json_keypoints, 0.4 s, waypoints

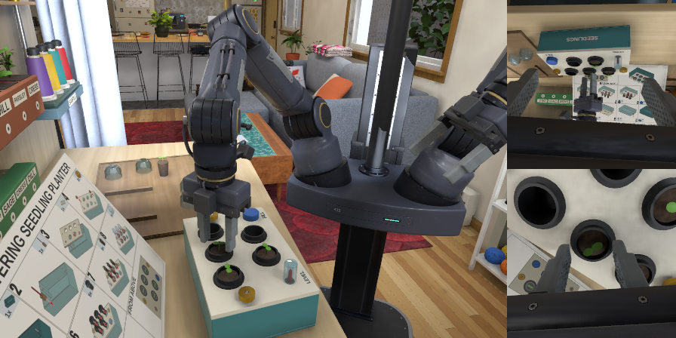R 546 -257 976, -1 0 -100, 16 99 -1, 44. L 387 87 1123, 27 -62 -73, 91 40 0, 110. Base. Camera 1045 -21 1364, -86 -29 -41, -33 94 2
{"right": {"points": [546.6, -256.7, 1095.6, 540.5, -288.9, 975.8, 550.8, -225.6, 975.4]}, "left": {"points": [353.8, 161.4, 1210.9, 446.3, 113.3, 1122.8, 327.3, 60.8, 1122.6]}, "base": [0.0, 0.0, 0.000]}

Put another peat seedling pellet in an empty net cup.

{"right": {"points": [469.5, -291.6, 1120.4, 460.5, -325.0, 1000.6, 476.9, -258.9, 1000.3]}, "left": {"points": [352.9, 161.4, 1211.3, 445.3, 113.3, 1123.2, 326.4, 60.8, 1123.0]}, "base": [0.1, 0.1, 0.000]}
